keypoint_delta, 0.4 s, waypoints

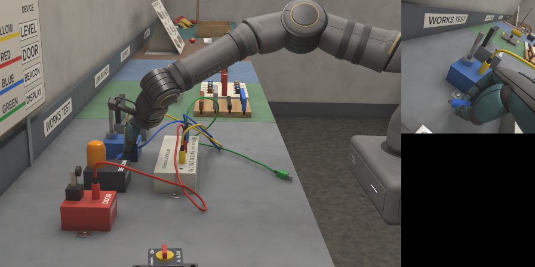R -163 393 1119, -35 94 -3, -9 0 100, 2, tips 13 30 104, 13 51 105, 6 37 53. Base. Camera 1290, 0 29 96, 100 -1 0

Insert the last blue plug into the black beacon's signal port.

R476430488567514501554514488t501510497i501489497m500500500 B500500500
